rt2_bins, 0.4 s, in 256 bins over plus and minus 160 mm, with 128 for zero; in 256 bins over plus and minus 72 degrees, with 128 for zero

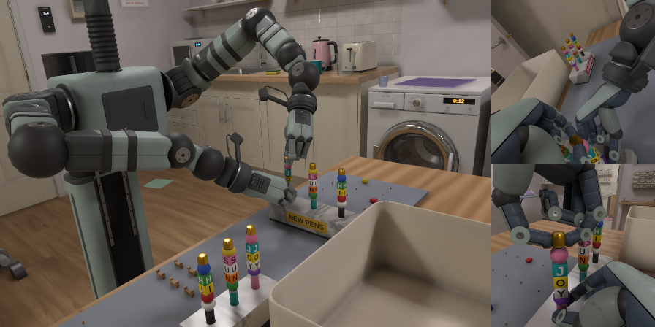R 541 102 67, -6 74 -67, 100 8 0, 2, tips 14 28 105, 13 49 105, 5 37 56, -8 35 50. L 541 106 142, -19 -18 -97, -70 72 1, 2, tips 14 -27 90, 15 -48 92, 5 -37 55, -8 -34 50. Base. Camera 1003 -509 410, -65 69 -32, 74 67 -8

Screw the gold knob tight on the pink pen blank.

0 128 128 128 128 128 128 255 128 129 127 127 129 129 128 128 129 128 128 129 128 128 127 128 128 110 246 127 137 132 127 120 132 128 128 128 128 128 128 128 128 128
